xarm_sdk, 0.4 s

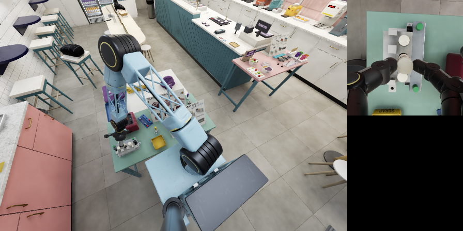R 520 379 237, 4 34 -94, 99 -10 0, 21, tips 0 -24 175, 30 95 177, 0 21 178, -30 95 177. Base. Camera 1 168 1164, 47 -28 -84, -51 -86 0
arm.set_servo_cartesian([520.5, 378.5, 237.2, 179.8, -20.0, 84.3])
arm.set_gripper_position(118)
arm.move_thumb(0.0, -23.7, 175.4)
arm.move_index(30.3, 94.8, 176.5)
arm.move_middle(0.0, 20.8, 177.9)
arm.move_ring(-30.3, 94.7, 176.6)
base.move(0.0, 0.0, 0.0)

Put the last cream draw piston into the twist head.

arm.set_servo_cartesian([517.4, 378.1, 222.4, 178.8, -20.3, 84.7])
arm.set_gripper_position(33)
arm.move_thumb(0.0, -7.7, 169.4)
arm.move_index(30.3, 94.8, 176.6)
arm.move_middle(0.0, -4.2, 167.0)
arm.move_ring(-30.3, 94.6, 176.6)
base.move(0.2, 0.0, 0.0)
